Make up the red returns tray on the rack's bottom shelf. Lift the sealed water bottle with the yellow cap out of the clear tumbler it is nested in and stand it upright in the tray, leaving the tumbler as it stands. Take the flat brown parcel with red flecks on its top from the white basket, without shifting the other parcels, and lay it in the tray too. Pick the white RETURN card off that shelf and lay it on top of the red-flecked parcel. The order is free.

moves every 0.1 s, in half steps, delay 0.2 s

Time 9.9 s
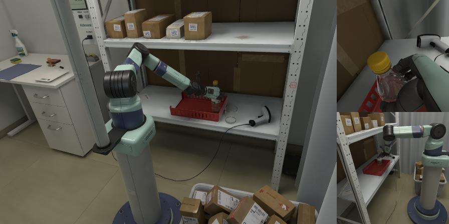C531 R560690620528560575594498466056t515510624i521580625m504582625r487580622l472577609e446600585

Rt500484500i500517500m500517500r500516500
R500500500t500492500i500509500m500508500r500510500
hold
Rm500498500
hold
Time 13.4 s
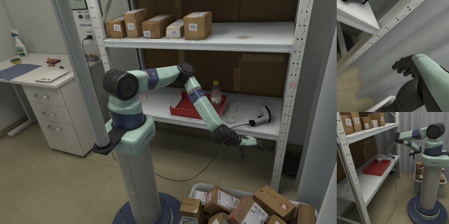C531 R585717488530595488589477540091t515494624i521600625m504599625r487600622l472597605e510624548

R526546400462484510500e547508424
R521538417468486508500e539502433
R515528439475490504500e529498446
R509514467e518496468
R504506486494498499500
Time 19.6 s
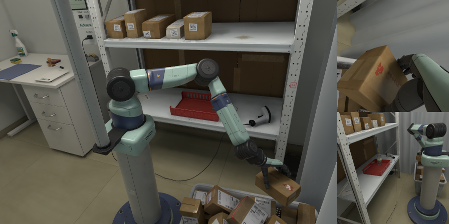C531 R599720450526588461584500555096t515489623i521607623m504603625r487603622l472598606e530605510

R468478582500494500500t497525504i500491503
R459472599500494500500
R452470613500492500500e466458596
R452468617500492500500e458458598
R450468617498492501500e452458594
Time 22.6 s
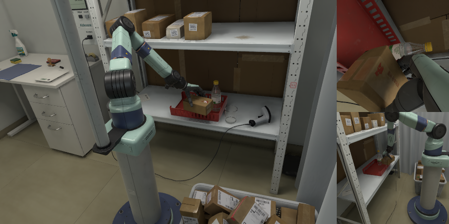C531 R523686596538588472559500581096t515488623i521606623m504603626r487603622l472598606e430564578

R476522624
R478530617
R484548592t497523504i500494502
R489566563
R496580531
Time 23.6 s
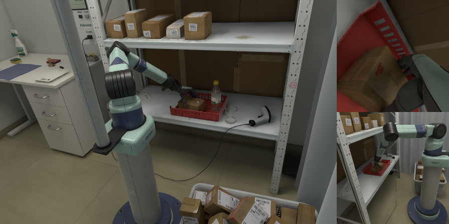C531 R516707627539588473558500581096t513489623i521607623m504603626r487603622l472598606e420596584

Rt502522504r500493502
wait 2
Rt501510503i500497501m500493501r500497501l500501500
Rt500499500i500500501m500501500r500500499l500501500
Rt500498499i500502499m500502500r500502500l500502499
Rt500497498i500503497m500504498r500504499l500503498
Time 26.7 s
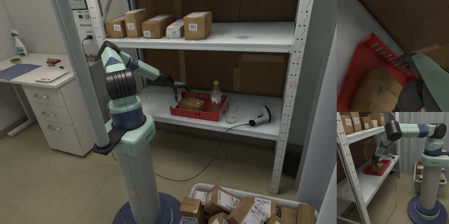C531 R500698638535593490565483574096t515476617i521616617m504618619r488618615l472614595e400597578

R403508567536514510500
R403510567534512514500
R405512567532512518500
R407514569530512522500
R405518567530512525500
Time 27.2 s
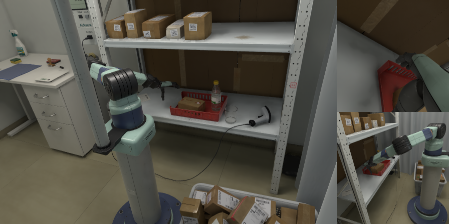C531 R477699655528595515574469560096t515476617i521616617m504618619r488618615l472614595e384615568

R405518567527512527500
R404518566522512528500
R404518566519512531500
R406518565518512532500
R406516565515512534500
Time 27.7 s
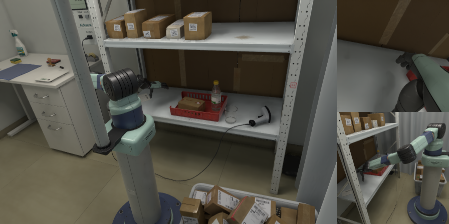C531 R455703671511594533585474546096t515476617i521616617m504618619r488618615l472614595e382626563

R406516562512510534500
R409514559509510534500
R423514548507508528500
R443510538505506522500
R468506521503504513500
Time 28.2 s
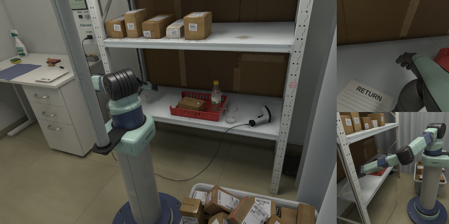C531 R432707686490590542593493535096t515476617i521616617m504618619r488618615l472614595e388628567

hold
hold
hold
hold
Rt500501501i498499502m500492502r500498500
Rt500505503i496495504m500467500r499481503l500492505
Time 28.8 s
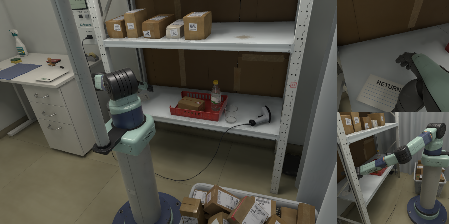C531 R427708689485589544594500533096t515476617i521616617m504618619r488618615l472614595e390628568

Rt501508505i495491505m501437479r500442493l502462512
Rt501510505i496490505m502439459r502429464l506433494
Rt500507503m503465463r503450453l506438463
Rm502489477r502482462l504467455
Rm501498490l501493474
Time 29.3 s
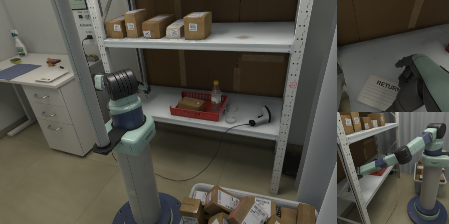C531 R427708689485589544594500533075t515486622i516607623m506546584r489543584l477545589e390628568

Rm500499495
R500502500t500511502i500495502r500500497l501500496
R502518499t500517501i500489502r500500498
R505534496t500516497i500489501
R506544495t500511492i500488496
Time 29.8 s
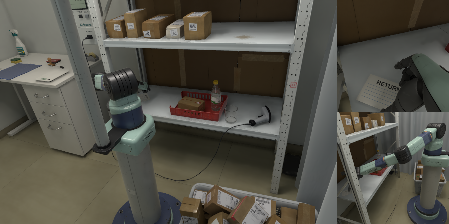C531 R427709689485589544594500533054t515501624i516597626m506543574r490540566l479539560e390628568

R505542496t500505493i500490491
R504528499
Rt500502498i500498498
Rt500506497i500497501m500500499r500500499l500500499
Rt500502497i500498497m501500500r500499500l500501500
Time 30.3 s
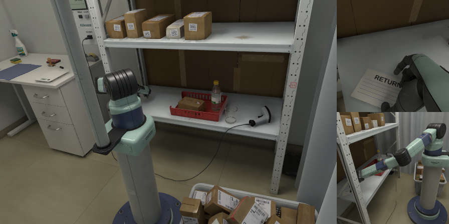C531 R428716689485589544594500533040t515509617i516585618m506543574r490540566l479539559e394634568

Rt500502499i500498499m500500499r500500499
Rt500502501i500498500m500500499l500500499
Rt500500503i500500503l500500499
Rt500498504i500503503m500500501r500500501l500499500
Rt500494505i500506504l500500501
hold
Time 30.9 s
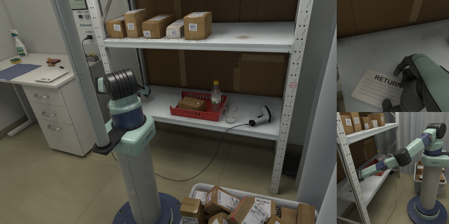C531 R428716689485589544594500533036t515512617i516583619m506543573r490540565l478539559e393634568

hold
R500502500t500498501
R500512500
R502524499
R502528499
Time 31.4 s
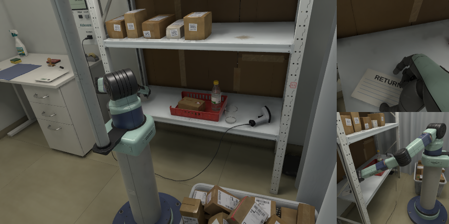C531 R428717689485589544594500533044t515507621i516587622m506544574r490540566l478539560e394634568

R502524499
R500514500
Rt496500500
hold
R499508498500500500500t495500500i499500499
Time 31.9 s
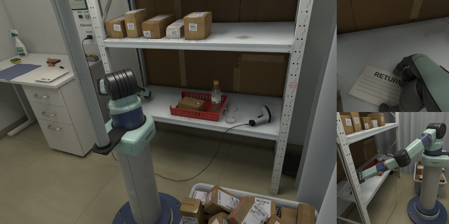C531 R428720689484588544594500533044t516506621i516588622m506544574r490540566l478539560e396636568

Rt495500500
R499508498t495500500
Rt498502498i500496494
Rt499505493
Rt500505499i501497501m500500499r500500499l501500499
Rt500508498i501494501m500500497r500500497l501500497
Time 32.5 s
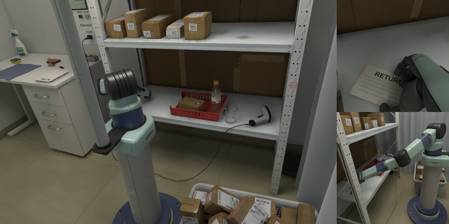C531 R427721689484588544594501533041t515508618i515584617m506544574r490540566l478539560e396636568

Rt500507500i501492500
Rt500507499i500493499m500500497r500500497l501500497
Rm500500497r500500497
Rm500500497l501500498
Rm500500497r500500497l500500498
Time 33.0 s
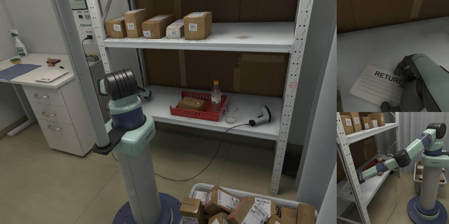C531 R428721688484588544594500533040t516509617i515585618m506544569r490540562l479539555e396637568

hold
R500502500m500500497r500501497l500500498
R500500500
R500496500m500500497r500501498l500501498
R500490500
R500484500
R500478500m500501499r499501499l500501499
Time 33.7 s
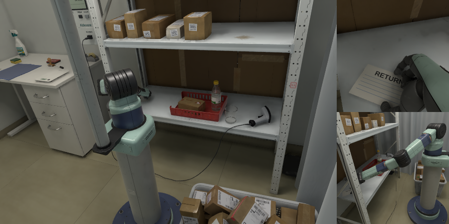C531 R428721688484588544594500533040t516509617i515585618m506544564r490541557l479540552e396636568

R500472500
R500464500e479480496
R500456500r500502499l500501500
R498450501
R500448500
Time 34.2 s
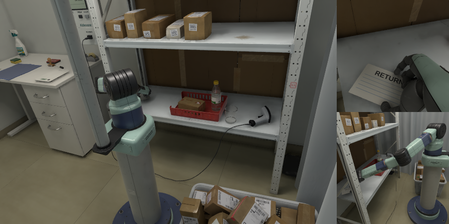C531 R428715688484588544594500533041t516509617i515585618m506545563r490542556l478541551e392632568

R500454500
R499464498
R500478500
hold
hold
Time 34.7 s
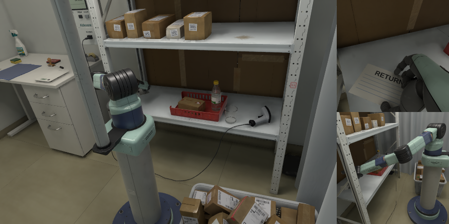C531 R428704688484588544594500533041t516509617i515585618m506545563r490543556l478542551e388625568

R500500500
hold
R503500498
R520496487500498500500
R542492469500496500500
R570488450500492500500
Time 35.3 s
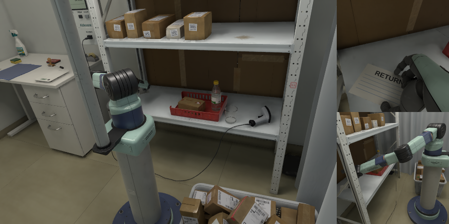C531 R429704688484588544594500533041t516509617i515585618m506545563r490543556l478542551e387624568

R586488434500490500500
R598488424500490500500
R599490422500490500500
R600490420499490498500
R597486420499490498500
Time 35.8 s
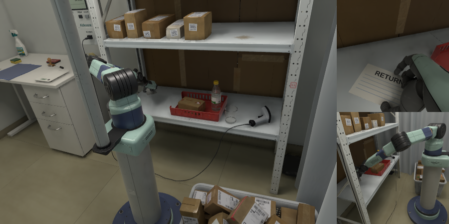C531 R448701673481588543592500540041t516509617i515585618m506545563r490543556l478542551e393598574

R594484423500488500500
R594484425498486501500
R597484426498486501500t499507499e681430489
R598486424498486501500e665448476
R603488423501484502500e666460465
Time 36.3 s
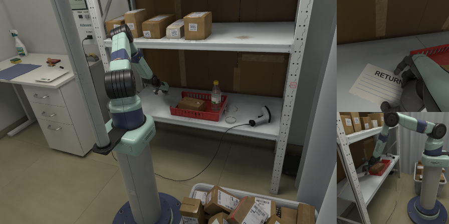C531 R470698655478589541588500548041t515509617i515585618m506545563r490543556l478542551e437569580

R605492427501482502500e672472453
R608494430501476502500e676482439
R610496433498472501500e680492421
R613498436498468501500
R614502438498466501500
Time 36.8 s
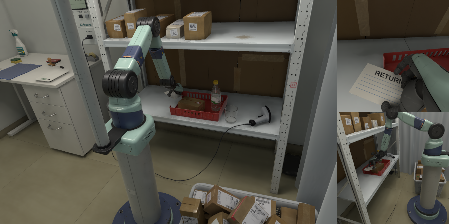C531 R494696639472588537579500561040t515509617i515585618m506545563r490543556l478542551e476563569

R610504443500464500500
R601504448501466502500
R580514459500474500500
R557524472500484500500e588566402
R528532488e540552458
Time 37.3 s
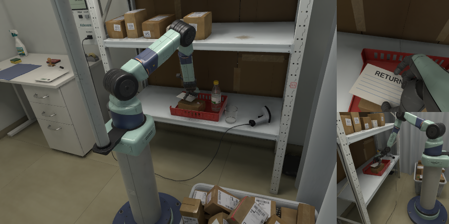C531 R517696626463588529561500579040t515509617i515585618m506545563r490543556l478542551e515571538

R512532493e515536490
R502524499e504520505
Re499508506
hold
hold
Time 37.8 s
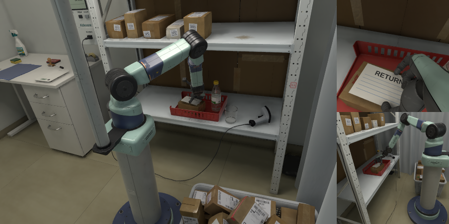C531 R520702624462588527558500581040t515509617i515585618m506545563r490543556l478542551e520579533

R500500500t501505499i501493499
Rt500502500i500497500
Rt500499501i500501501
Rt500498504i500503505
Rt500498505i500504505
Rt501498504m500499504r500499502l500500502
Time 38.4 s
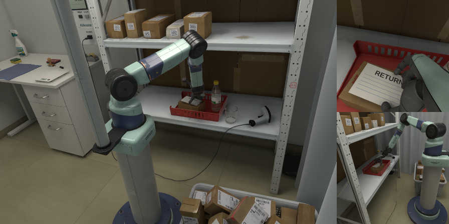C531 R520702624462588527559500581042t515508619i515587621m506545563r490543556l478542551e520579533

Rt500499502m500500506r500498506l501498505
Rt501497501m500500506r500498504l500498503
Rt500497501m500500505l500499502
Rt500497501m500499503r500500502l500500502
Rt499498500r500500502
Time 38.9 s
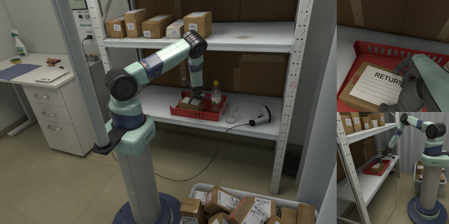C531 R520702624462588527559500581047t516505623i515589624m506544570r490541560l478540555e520579533

Rr500500502
Ri500500501r500500502
R499486498r500499501
R497466492t498497501i500503501r500499501l501499501
R487458477t499497501i500503501m500500501r500500502l501499502
R475462459i500503501m500500502r500500502l501499502
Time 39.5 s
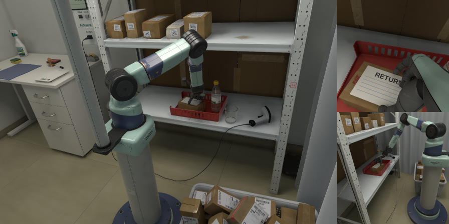C531 R520699624462588527559500581049t515503624i515590625m506543572r490540564l478540557e520577532

R459476436t501496500i500504500
R450486417l500500501
R443492405t500493500i500507500m500500501
R441492404t500497500i500503500
R443492405t500493499i500506499
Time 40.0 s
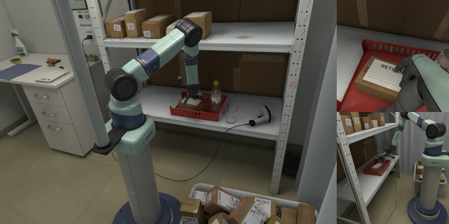C531 R511694609462588527559500581059t515496624i515598625m506543574r490540565l478539559e514563533

R443494410t500496499e487468493
R452496423t500494499i500507498r500500501e491478492
R463496440e495486494
R480498465i501502499e499494493
R490500485e500498497
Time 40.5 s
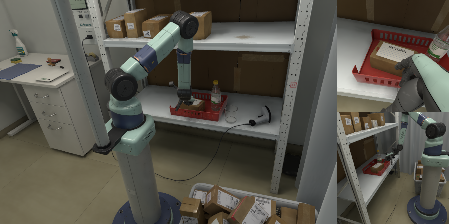C531 R499692590462588527559500581071t515488623i515605624m506543574r490540566l478539559e511556531

R498500497e502500499
Ri500503499
hold
hold
hold
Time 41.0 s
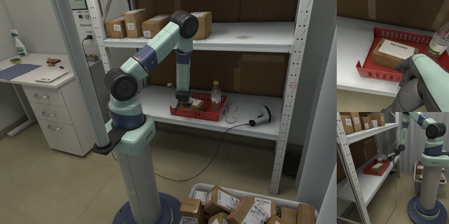C531 R498692588462588527559500581071t515488623i515603625m506543574r490540566l478539559e511555530

hold
hold
hold
hold
hold
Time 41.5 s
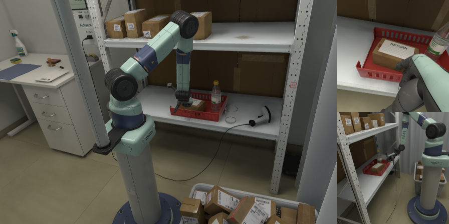C531 R498692588462588527559500581071t515488623i515604624m506543574r490540566l478539559e511555530

hold
hold
hold
hold
hold
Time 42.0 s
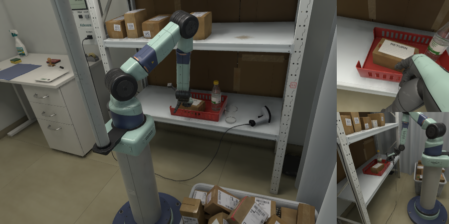C531 R498692588462588527559500581071t515488623i515604624m506543574r490540566l478539559e511555530

done
